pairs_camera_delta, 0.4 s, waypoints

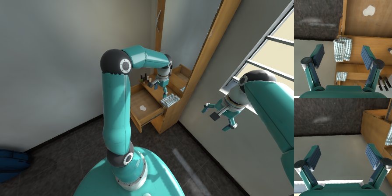R 314 103 462, 0 63 77, -55 -64 53, 96. L 91 -39 684, 0 64 77, -57 -63 52, 81. Camera 1460, 0 -64 -77

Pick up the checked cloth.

R: position x=+0 y=+0 z=+0 rotation rx=-0.1 ry=+0.0 rz=+0.0 | L: position x=+92 y=+23 z=+127 rotation rx=+0.5 ry=-0.1 rz=-1.0 grip=-13
